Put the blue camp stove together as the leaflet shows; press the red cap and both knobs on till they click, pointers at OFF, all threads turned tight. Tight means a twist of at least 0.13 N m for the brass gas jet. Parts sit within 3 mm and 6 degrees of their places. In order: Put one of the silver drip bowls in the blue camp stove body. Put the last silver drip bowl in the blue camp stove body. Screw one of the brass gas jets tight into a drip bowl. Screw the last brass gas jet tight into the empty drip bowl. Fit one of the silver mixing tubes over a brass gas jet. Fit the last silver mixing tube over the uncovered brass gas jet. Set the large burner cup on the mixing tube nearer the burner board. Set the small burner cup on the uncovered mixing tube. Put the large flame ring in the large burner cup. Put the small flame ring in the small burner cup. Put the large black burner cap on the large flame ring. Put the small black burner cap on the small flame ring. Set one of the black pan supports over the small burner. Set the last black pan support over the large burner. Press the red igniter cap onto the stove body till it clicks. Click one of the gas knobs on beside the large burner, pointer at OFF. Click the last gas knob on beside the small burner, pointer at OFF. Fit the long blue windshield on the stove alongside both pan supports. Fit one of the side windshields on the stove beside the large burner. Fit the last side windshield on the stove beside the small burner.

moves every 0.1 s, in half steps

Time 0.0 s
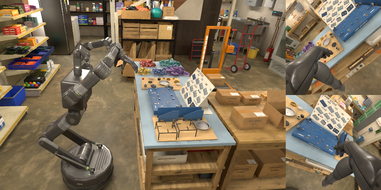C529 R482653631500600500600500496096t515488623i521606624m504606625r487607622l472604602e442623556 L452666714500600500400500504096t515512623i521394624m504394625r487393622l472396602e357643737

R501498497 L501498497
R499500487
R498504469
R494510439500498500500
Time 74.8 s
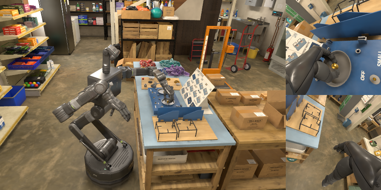C529 R477676502500600500597500474096t515488623i521606624m504606625r487607622l472604602e389672502 L567719624499600500419499558021t515471624i523435625m506435625r490460566l478461559e535688715

L500498500500386500500t500498500r499500500
L499498498502402499500t500497500i500504500m500504500
L500498500502430499500e520482439
L499500503502484499500t500497500i500504500e506472487
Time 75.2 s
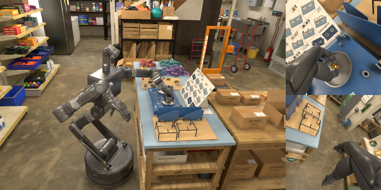C529 R477676502500600500597500474096t515488623i521606624m504606625r487607622l472604602e389672502 L568719623500600499400500496014t516468624i524439625m506438625r490460566l478461559e540687701

L499500505503540501500t500499500i500500499m499500500r501500500
L497500507501584502500t500495498i500501499m500502499r501500498l501500499
L499500505501606502500t500490497i499504499m500504498r500500497l501500497
L500498504500614500500t501488496i499506498m500505497
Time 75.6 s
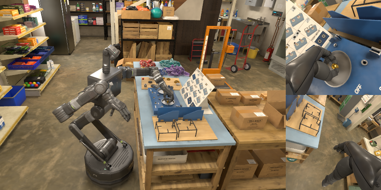C529 R477676502500600500597500474096t515488623i521606624m504606625r487607622l472604602e389673502 L568719624500600501408499539011t516465623i524439625m506439625r490460564l479461558e537685711

L500498504498612501500t500488496i499508498m500506497r500500497
L499498503498610501500r500500497l501499498
L501496502497608499500m500507498l501499498
L501496502497606499500r500500497l500499498
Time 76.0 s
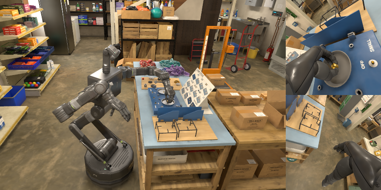C529 R477676502500600500597500474096t515488623i521606624m504606625r487607622l472604602e389673502 L568719624500600501459499591009t516464623i524440625m506440624r490460561l479460555e534687718

L499496503498606501500t501488496l500500498
L499498503498608501500r500499497l500500498
L498498501498612501500
L498498501500616500500r500499498l500499498e531496404
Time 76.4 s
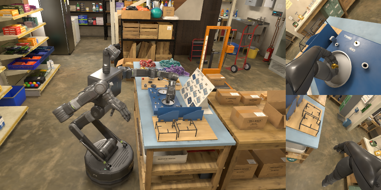C529 R477676502500600500597500474096t515488623i521606624m504606625r487607622l472604602e389673502 L568719624500600500531500595009t516464623i524440625m506440625r490459558l479460553e537690708

L498498501500616500500t501489496m500506497e531478393
L498498501500608500500t500494498i499503499m500503499l500500499
L498496501500588500500t500499500i500499500m500499500r500500501l500501501
L497496502500544500500t500501500
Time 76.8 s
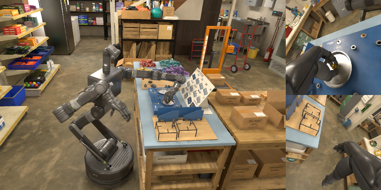C529 R477676502500600500597500474096t515488623i521606624m504606625r487607622l472604602e389673502 L569719624499600500586501552010t516466623i524440625m506440624r490459557l478460551e542686689

L498498504502486499500t500501500i500498500m500497500
L499498505501436497500t500501499i500497500m500497500e492508568
L499498505501404497500i500497500m500497500
L499498505500388500500
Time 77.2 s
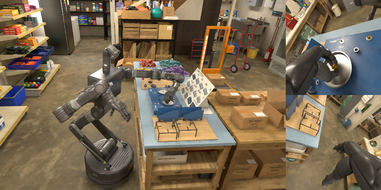C529 R477676502500600500597500474096t515488623i521606624m504606625r487607622l472604602e389673502 L568719624500600501566499575016t516468623i524437625m506437625r490459558l478460552e541687698

L498500504500382500500i500499500r500500501l501500501e470502602
L498498501499384498500t500502501i500499500m500499500r500502503l501501502
L498498501499390498500l501501502
L498498501497394499500t499502501r500500502l500501502
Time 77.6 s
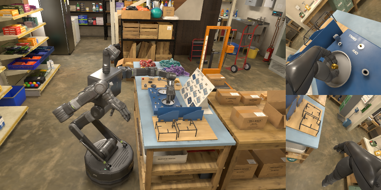C529 R477676502500600500597500474096t515488623i521606624m504606625r487607622l472604602e389673502 L568719624500600502495498600018t516469624i524436625m506436625r491460561l479461554e535687715

L498498501497398499500t499502501i500499501m500499501r500500502
L497498499499398498500r500500502l500500502e497506507
L497498499499392498500i500499500e507526480
L497498499499384498500t500499500i500501500r499499504l500500504
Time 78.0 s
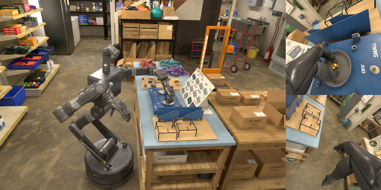C529 R476676502500600500597500474096t515488623i521606624m504606625r487607622l472604602e389673502 L568719624500600501432499573021t515471625i524435626m506435626r491460563l479461556e534688717

L499496498499382498500i500502500m500502500l500499503
L499496498500386500500t500496500i500503500m500504500l500500503
L500498500500402500500t500495500i500506500m500506500r500500501
L500500500502422499500t500497499i500502499m500501499e522488431
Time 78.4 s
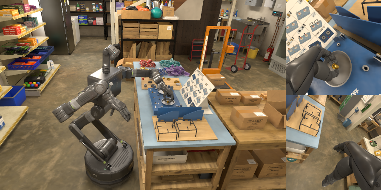C529 R477676502500600500597500474096t515488623i521606624m504606625r487607622l472604602e389672502 L568719624500600499400500507015t515468625i524438626m506438626r490460566l478461560e539690703

L499500503503456501500t501493498i499504499m500503499r500500499l501500499
Lt501488496i499506498m500505497r500500497l501500497
Lt501490497i499505499m500505498
Lt501490497i499506498m500505498r500500497l501500497
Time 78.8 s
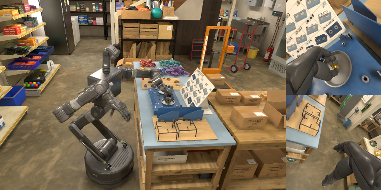C529 R477676502500600500597500474096t515488623i521606624m504606625r487607622l472604602e389673502 L568719624500600500401500488011t515465624i524440625m506439625r490460564l479461558e540688698

L499498503t501490497r500500497l501499497
L499498503500516500500t501488496i498507498m499506498
L499496503500542500500t501486495i498508497m499507497r500500497l500500498
L499496503500572500500r500500497l500500498
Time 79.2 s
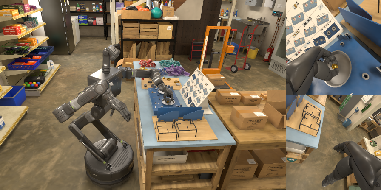C529 R477676502500600500597500474096t515488623i521606624m504606625r487607622l472604602e389673502 L568719624500600500400500499010t515465624i523440625m506440625r490460561l479460555e540688701

L499496505500596500500t501485495l500500498e474496581
L499496505497610499500m500505498r500499497l500499498
L500496504497614499500
L499496503497612499500
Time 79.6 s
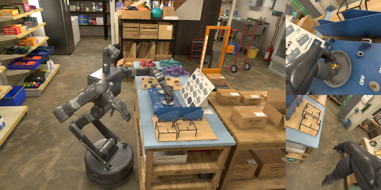C529 R477676502500600500597500474096t515488623i521606624m504606625r487607622l472604602e389672502 L568719624500600501423499564009t517464623i523439625m506441624r490459557l479460552e535688715

L499496503498608501500t499487495i499509497r500499499l500499499
L501496502498608501500
L501496502498606501500
L501496502497606499500m500506497r500499499l500499499
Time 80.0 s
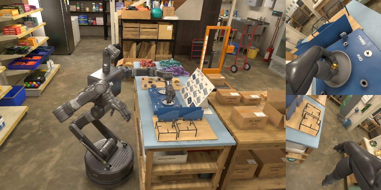C529 R477676502500600500597500474096t515488623i521606624m504606625r487607622l472604602e389672502 L568719624500600501485499599008t516464623i524440625m506440625r490458557l478459551e534689715

L500496500497610499500
L500496500498616501500e530496414
L498496501500616500500
L498496501500612500500t499491497i499505498m500504498
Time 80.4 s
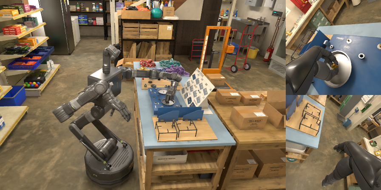C529 R477676502500600500597500474096t515488623i521606624m504606625r487607622l472604602e389673502 L569719624500600500557500582008t516464623i524440625m506441624r490458556l478458550e540690700

L497496499500598500500t500497500i500502500m500501500
L497496499500570500500t500501500i500499500m500499500e510472431
L497496502501514497500t500501500i500498500m500498500e504476491
L498498504501460497500t500500499i500497500m500497500
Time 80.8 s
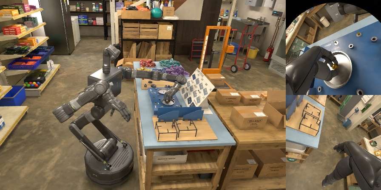C529 R477676502500600500597500474096t515488623i521606624m504606625r487607622l472604602e389673502 L568719624500600500588500548013t517468624i524440625m506440624r490458556l478458550e542686688

L499500505502418499500t499500499i500497500m500497500
L499500505500396500500t500500499
L499498505500384500500
L498498504499384498500
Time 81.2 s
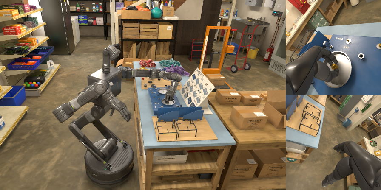C529 R477676502500600500597500474096t515488623i521606624m504606625r487607622l472604602e389673502 L568719624500600501542499591016t516468623i524437625m506437624r490458556l478458550e538688705

L498498501497386499500t500502500i500499500m500499500r500501502l500501501
L498498501497390499500r500500503l500500503e475484564
L497498502497394499500t499503501m501499501r500501503l500501503
L496496500499398498500i500499501m501499501r500501507l501502506e493492516
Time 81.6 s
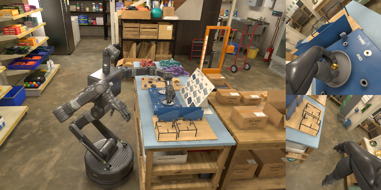C529 R477676502500600500597500474096t515488623i521606624m504606625r487607622l472604602e389673502 L568719624500600501469499595019t516470623i524436625m506436625r490458559l478459553e534686718

L497496499500396500500r500501505l501501503e503516489
L499498498500390500500r500501504l501502505
L500500500500386500500t500497500i499502500m500502500r500500503
L500500500499382498500t500493499i499504499m500504499r500500501l500500502
